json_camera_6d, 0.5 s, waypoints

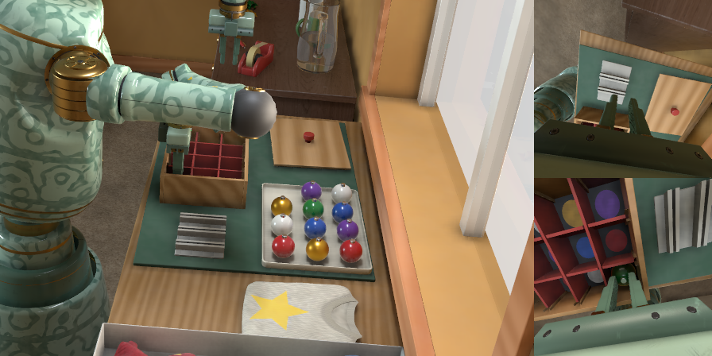R -198 -16 1825, -9 86 51, 1 51 -86, 20. L -97 -304 2084, -9 86 51, 100 8 5, 20. Base. Camera 1768, 9 -86 -51
{"right": {"position": [-0.198, -0.016, 1.825], "rotation": [0.996, 0.076, 0.056, 0.009, 0.508, -0.861], "gripper": 0.020}, "left": {"position": [-0.097, -0.304, 2.084], "rotation": [-0.008, -0.509, 0.861, 0.996, 0.076, 0.054], "gripper": 0.020}, "base": [0.000, 0.000, 0.000]}

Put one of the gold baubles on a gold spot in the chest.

{"right": {"position": [-0.197, -0.028, 1.818], "rotation": [0.996, 0.076, 0.046, 0.001, 0.508, -0.861], "gripper": 0.020}, "left": {"position": [-0.097, -0.303, 2.084], "rotation": [-0.014, -0.512, 0.859, 0.995, 0.076, 0.062], "gripper": 0.020}, "base": [0.000, -0.001, 0.000]}
